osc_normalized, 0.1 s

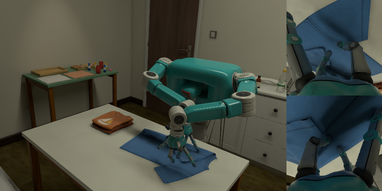R 385 114 16, 1 0 -100, -100 -7 -1, 22, tips 0 -18 123, 95 0 110, 0 18 123, -90 0 114. L 556 183 51, -6 0 -100, 100 -1 -6, 22, tips 0 18 123, 96 0 109, 0 -18 123, -96 0 109. Base. Camera 1326 646 655, -71 -62 -33, -66 75 3

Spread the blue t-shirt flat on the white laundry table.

[0.000, 0.000, 0.000, 0.000, 0.000, 0.000, 0.60, 0.000, 0.000, 0.000, 0.000, 0.000, 0.000, 0.000, 0.000, 0.000, 0.000, 0.000, 0.000, 0.008, 0.002, 0.030, 0.003, -0.034, -0.001, 0.65, 0.000, 0.000, 0.000, 0.000, 0.000, 0.000, 0.000, 0.000, 0.000, 0.000, 0.000, 0.000, 0.000, 0.000, 0.000]
